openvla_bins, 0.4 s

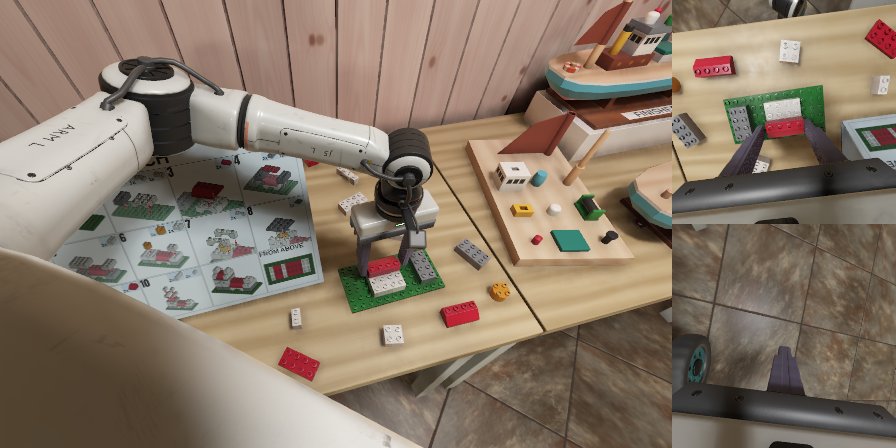R 385 797 611, 32 53 78, 85 20 -49, 0. L 91 75 609, 0 61 79, -96 22 -17, 73. Base. Head 25 52. Camera 1305, 0 -62 -79

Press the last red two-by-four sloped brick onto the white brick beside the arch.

128 128 128 128 128 128 0 132 111 102 128 128 128 158 128 128 128 128 128
